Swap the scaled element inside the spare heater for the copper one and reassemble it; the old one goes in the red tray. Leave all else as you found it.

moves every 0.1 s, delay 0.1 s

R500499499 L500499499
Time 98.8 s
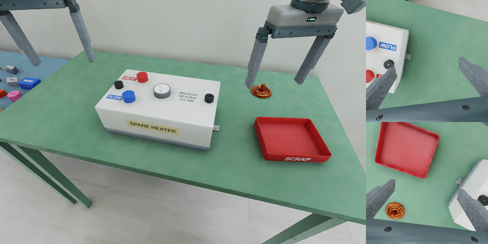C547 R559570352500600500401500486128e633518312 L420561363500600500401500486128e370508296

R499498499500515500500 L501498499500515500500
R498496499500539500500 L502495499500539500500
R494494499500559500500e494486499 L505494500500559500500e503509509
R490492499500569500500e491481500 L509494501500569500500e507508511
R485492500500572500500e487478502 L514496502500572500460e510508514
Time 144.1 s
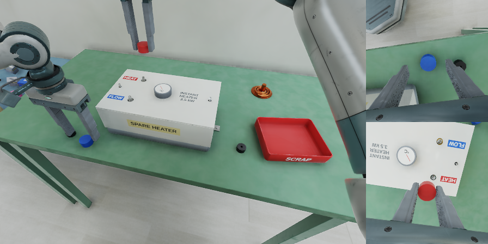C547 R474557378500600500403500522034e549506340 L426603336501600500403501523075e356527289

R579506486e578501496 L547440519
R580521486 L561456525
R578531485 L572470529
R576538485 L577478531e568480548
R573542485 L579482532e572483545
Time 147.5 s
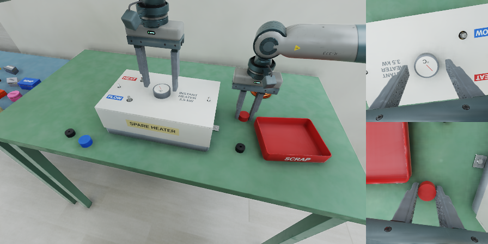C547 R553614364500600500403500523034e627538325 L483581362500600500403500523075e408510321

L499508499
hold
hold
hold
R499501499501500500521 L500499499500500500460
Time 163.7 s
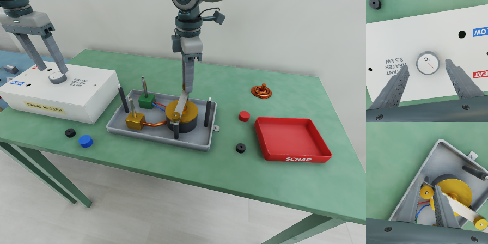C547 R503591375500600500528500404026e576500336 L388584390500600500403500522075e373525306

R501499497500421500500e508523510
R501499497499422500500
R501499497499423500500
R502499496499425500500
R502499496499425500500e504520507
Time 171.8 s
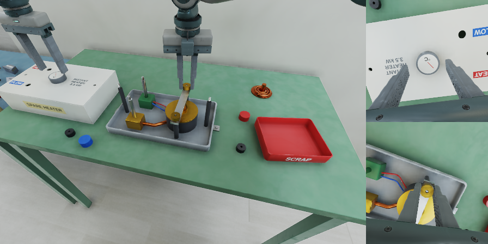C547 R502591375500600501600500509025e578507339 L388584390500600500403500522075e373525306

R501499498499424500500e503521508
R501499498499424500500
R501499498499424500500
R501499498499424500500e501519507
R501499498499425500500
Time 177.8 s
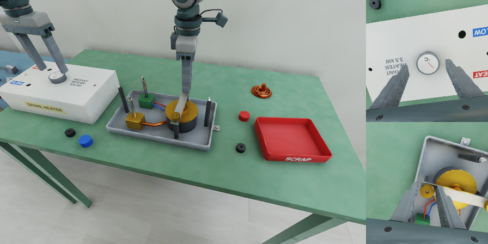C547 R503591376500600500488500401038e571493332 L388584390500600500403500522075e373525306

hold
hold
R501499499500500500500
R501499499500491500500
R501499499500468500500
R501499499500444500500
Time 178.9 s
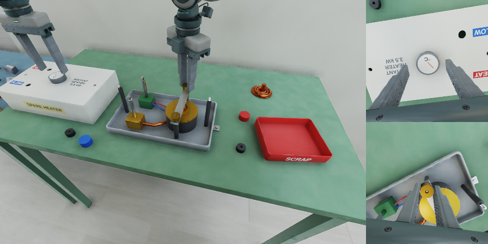C547 R502591375500600500573500432026e576502337 L388584390500600500403500522075e373525306

R501499498499422500500
R501499498499423500500e505522509 L501499499
R501499498499424500500
R502499498499424500500
R502499498499425500500
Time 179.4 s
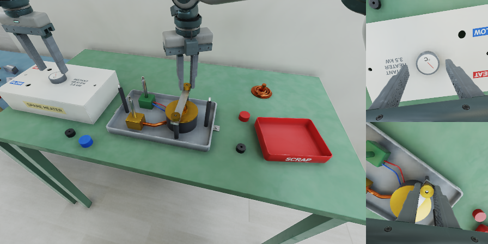C547 R502591375500600500594500535026e579510340 L388584390500600500403500522075e373525306

R502499498500425500500e502518507
R502499499500425500500
R502499499500425500500
R502499499500425499500
R502499499500425499500e499515505
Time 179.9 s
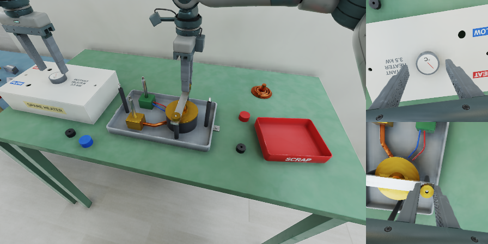C547 R502591375500600500514500599026e581518343 L388584390500600500403500522075e373525306

R502499499500425499500
R502499499499425500500
R502499499499425500500
R502499499500425500500e498512504
R502499500500425500500
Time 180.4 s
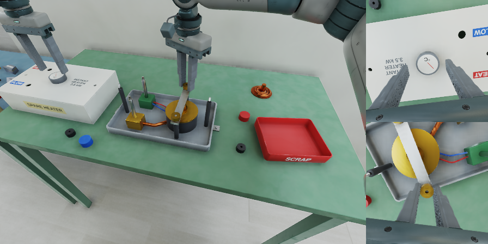C547 R502590375500600500420500560026e582524344 L388584390500600500403500522075e373525306

R502499500501425500500
R501498500500425500500
R501497500500425500500e497510503
R501497500500425500500
R501498499501436500500
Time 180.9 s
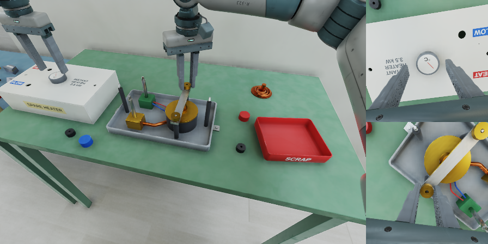C547 R503590375500600499409500458026e582528346 L388584390500600500403500522075e373525306

R501498499501458500500
hold
hold
hold
hold
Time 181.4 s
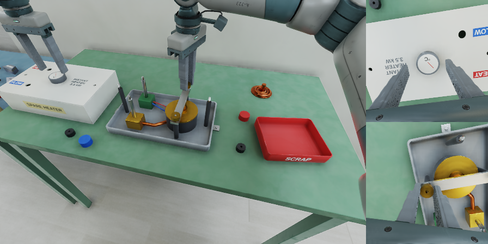C547 R503590375500600500447500415026e582530346 L388584390500600500403500522075e373525306

R501491499 L507492496500521500500
R501483499 L517485491500542500500
R505476499 L535481483500559500500e500493497
R511476499 L552482474500566500500e500491497
R525487499500502500500 L567486468500569500500e501492498
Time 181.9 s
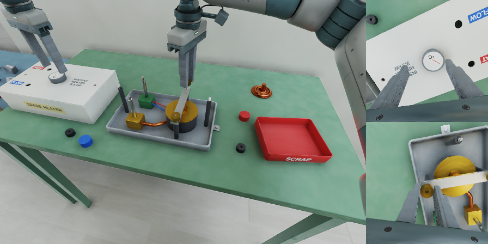C547 R503586375500600500447500415026e582528345 L393581388500600500417500555075e373524305

R540502500500503500500 L575490464500572500470e504495502
R555517501500505500500 L579494463500573500500e508498506
R564528501500506500500 L580497463499575500500e513499510
R567535500500507500500 L580498462499575500500
R566539500500508500500 L579500462499576500500
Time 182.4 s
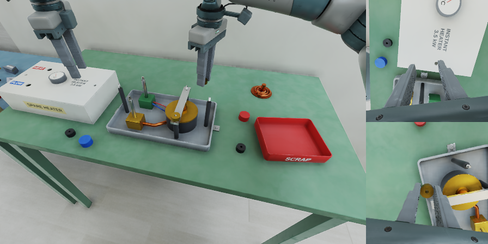C547 R519587376500600500443500418026e596530342 L422577375499600501504499600045e373521305

R558545500500508499500e546526481 L579500462499576499500e527504522
R548549500500508499500e537526483 L579501462499577499500e532504524
R532547499500507499500e524523489 L579501462499576499500e537504526
R518539499500506500500 L579502462499576499500e543506528
R507528499500504500500 L578502462499575499500e547507528
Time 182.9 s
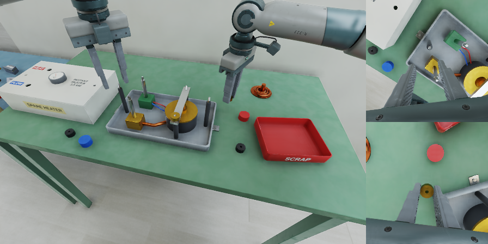C547 R541606377500600500434500425026e615540334 L454577360499600500591501542045e384522313

R501519499500503500500 L577503463499574499500e551509528
L573505464500572499500e553510526
R499504499 L567507467500570499500e552513524
L551511474500568499500e541518519
L533514483499563499500e528520514
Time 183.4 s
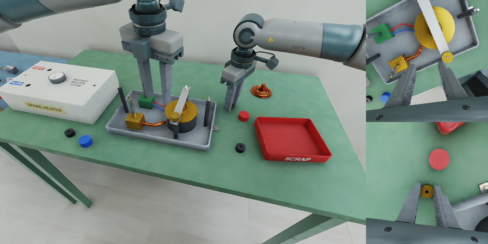C547 R543614377500600500431500427026e616544334 L485579345499600501582501442045e404524324

L516512491499545499500e515519509
hold
L501501498500509500500
hold
hold
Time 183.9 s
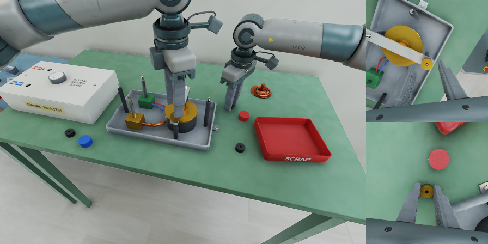C547 R543614377500600500431500427026e616544334 L494583341500600500536500407045e412530328

hold
L498505499
L498511499
L498517499
L498519499
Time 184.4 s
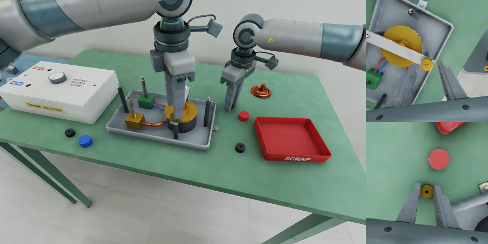C547 R543614377500600500431500427026e616544334 L494585341500600500535500406045e411530328

L498517499
L499513499
L499508499
R499501499500500500519 L499504499500500499460
L499501499500500499460
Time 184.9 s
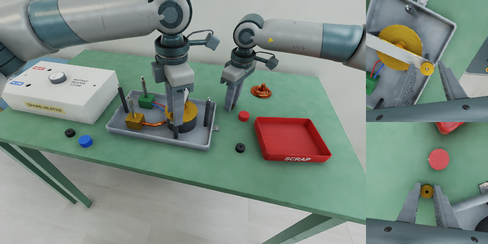C547 R543614377500600500431500427029e616544334 L494591341500600500535500406042e411535329

L499500499500500500473
hold
L499500499500496500500e500495499
R499495499 L499500499500476500500e499486497
R499490499 L499500499500453500500
R499484499 L499499499500435500500
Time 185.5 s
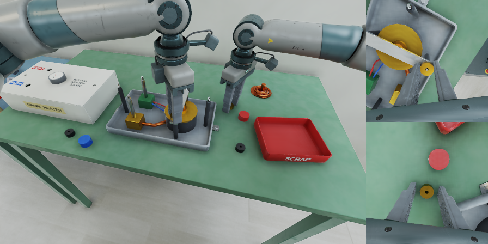C547 R543614376500600500431500427045e616544334 L494591341500600500541500409026e410533329

R499480499 L499499499500428500500e499484496
R499480499 L499499499500426500500
R500481499 L499499499501425500500
R500486499 L499499499500425500500e501484496
L499499499500425500500
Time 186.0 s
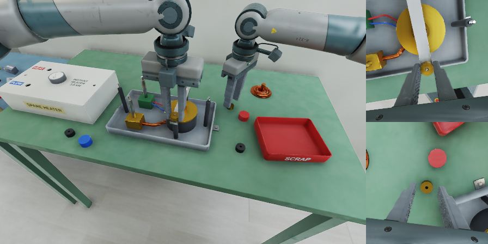C547 R543607376500600500431500427045e616541334 L494591341500600500599500484026e410526327

L499499499500425500500
L499499499500425501500e503481495
L499499499500425501500
L499499499500425501500
L499499499500424501500e505478493
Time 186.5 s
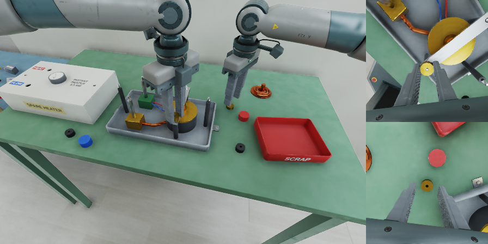C547 R543606377500600500431500427045e616541333 L494591341500600500562500579026e410519325

L499499499500423500500
L499499499500422500500
L499499499500422500500e506478492
L499499499500422500500
L499499499500421500500e509474490
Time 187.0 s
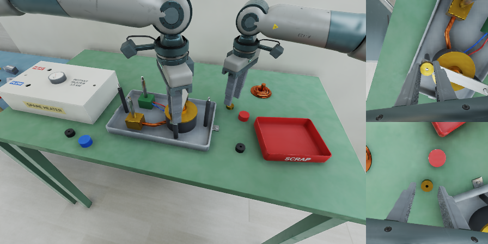C547 R543606377500600500431500427045e616541333 L494591341500600500458500591026e412510321

L499499499500421500500
L499499499500421500500e513472488
L499499499500421500500
L499499499500421500500e516471486
L499499499500421500500
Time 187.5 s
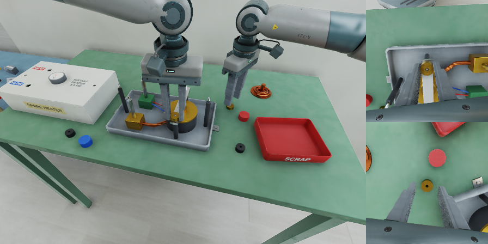C547 R543606377500600500431500427045e616541333 L494591341500600500400500501026e416498317

L499499499500421500500e521471484
R499499499 L499499499500421500500
L499499499500422500500e527470481
L499499499500433500500
L499499499500456501500
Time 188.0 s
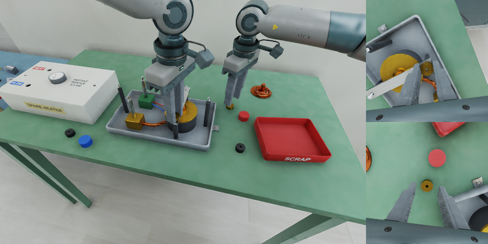C547 R543606377500600500431500427045e616541333 L494591341501600500456500410025e424486309

hold
hold
hold
hold
hold
hold
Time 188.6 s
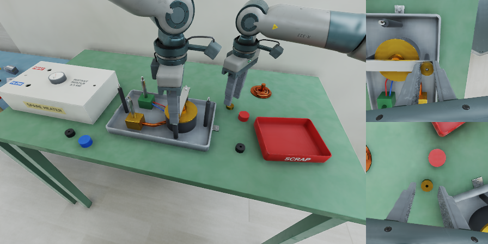C547 R543606377500600500431500427045e616541334 L493591341500600500493500400025e428481306

R499499499
R498499499 L498499499
hold
hold
hold
L498499499500500500513
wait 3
L499500499500511500500
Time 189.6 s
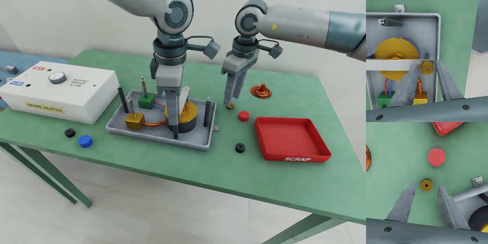C547 R543606377500600500431500427045e616541334 L493591341500600500493500400038e428481306

L499500499500535500500
L499500499500558500500e480525517
L499499499500572500500
L499499499500576500500
L500499499500578500500e480533519
